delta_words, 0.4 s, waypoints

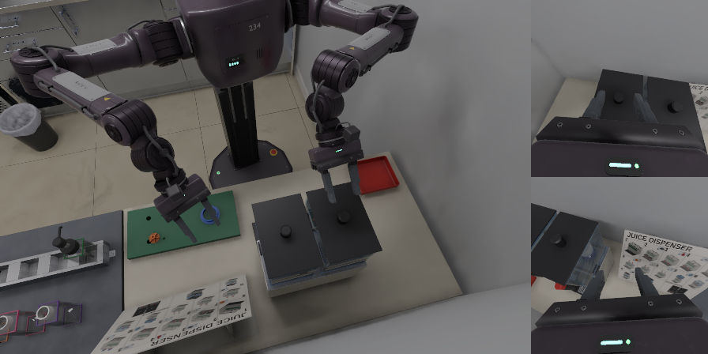R -159 664 216, 40 77 -50, -79 0 -62, 55. L 170 632 289, 25 63 -74, -95 0 -32, 52. Base. Camera 1068, -2 88 47, 100 2 0

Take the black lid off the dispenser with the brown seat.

R right 0 L right 9 down 69 near 27 tipaway 0 close 38 B500500500
